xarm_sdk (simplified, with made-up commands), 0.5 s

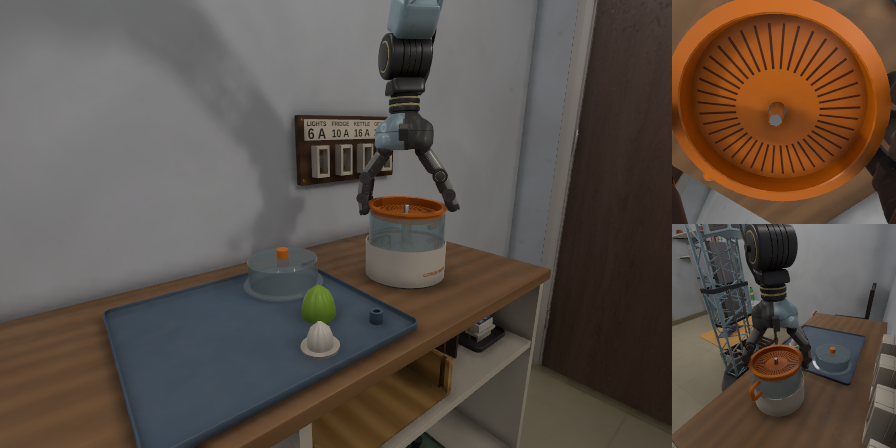R 637 -486 958, -5 1 -100, 82 58 -3, 152, tips 0 -96 174, 30 77 179, 0 81 178, -30 75 179. Camera 192 85 1100, 73 -63 -25, -66 -75 -1
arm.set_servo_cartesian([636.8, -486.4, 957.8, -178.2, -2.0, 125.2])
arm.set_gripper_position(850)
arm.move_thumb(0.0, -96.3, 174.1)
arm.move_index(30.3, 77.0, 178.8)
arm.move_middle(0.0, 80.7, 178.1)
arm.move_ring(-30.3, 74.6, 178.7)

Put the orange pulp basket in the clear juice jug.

arm.set_servo_cartesian([636.9, -486.8, 949.0, -176.7, -4.1, 125.1])
arm.set_gripper_position(775)
arm.move_thumb(0.0, -86.2, 178.5)
arm.move_index(30.3, 74.6, 179.4)
arm.move_middle(0.0, 72.1, 180.1)
arm.move_ring(-30.3, 72.5, 179.6)
